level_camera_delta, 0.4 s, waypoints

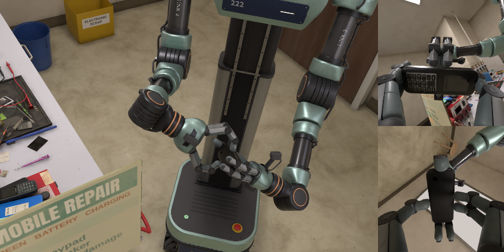R 166 767 654, 87 47 -16, 50 -76 41, 40, tips 0 -28 128, 12 29 131, -12 29 131. L 154 758 660, -84 -51 16, -9 43 90, 110, tips 0 61 147, 12 -66 147, -12 -66 147. Camera 1112, 7 71 70, 100 -9 0

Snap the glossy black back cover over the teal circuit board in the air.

R513507499500500500485t500517493i500484493m500484493 L493495502500500500485t500474503i500522504m500521504
